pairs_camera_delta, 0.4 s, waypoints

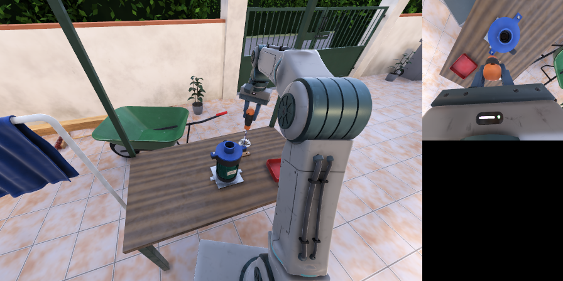R 165 -104 649, -5 77 64, -87 -35 36, 32. Base. Head 7 42. Camera 750, 0 -74 -67

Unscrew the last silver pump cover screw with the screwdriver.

position x=+2 y=+1 z=-3 rotation rx=+0.0 ry=+40.8 rz=+38.4 grip=-10 | head pan=-0.1 tilt=+0.0
